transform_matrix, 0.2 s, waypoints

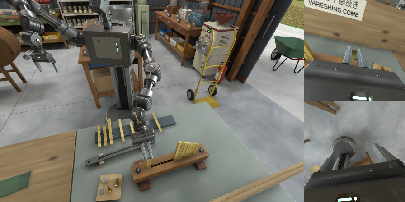R 409 -333 270, 0 0 -100, 0 -100 0, 110. L 898 412 164, 88 37 -30, 39 -92 -1, 15. Base. Camera 1182 439 769, -74 -5 -67, -9 100 3
right matrix: 1.000 0.000 0.000 0.409 0.000 -1.000 0.000 -0.333 0.000 0.000 -1.000 0.270; gripper: 0.110
left matrix: 0.276 0.388 0.879 0.898 0.108 -0.922 0.373 0.412 0.955 -0.008 -0.296 0.164; gripper: 0.015
base: 0.000 0.000 0.000

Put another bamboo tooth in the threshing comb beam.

left matrix: 0.276 0.388 0.879 0.898 0.108 -0.921 0.373 0.412 0.955 -0.008 -0.296 0.162; gripper: 0.000
